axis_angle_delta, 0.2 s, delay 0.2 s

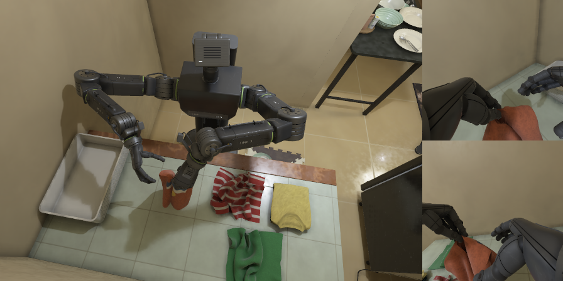R 483 -137 1129, 17 83 -53, 98 -20 0, 70, tips 12 -2 104, 18 81 105, 3 81 105, -11 82 102, -23 80 90. L 515 -64 1146, -8 -41 -91, -98 20 0, 0, tips 13 -34 105, 19 -44 106, 3 -43 106, -11 -38 103, -24 -40 91. Base. Camera 747 70 1909, -46 -4 -89, -12 99 2

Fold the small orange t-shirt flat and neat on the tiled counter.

right position: 0.4 2.4 -2.0; gripper: 7.0; thumb: 0.0 0.0 0.0; middle: 0.0 0.0 0.0; ring: 0.0 0.0 0.0; little: 0.0 0.1 0.0
left position: 0.0 -0.1 0.0; gripper: 0.1; thumb: 0.4 -3.4 -1.9; index: -0.3 2.1 -1.0; middle: 0.1 1.1 -0.6; ring: 0.0 -0.1 0.0; little: 0.0 0.0 0.0
base: 0.0 0.0 0.0
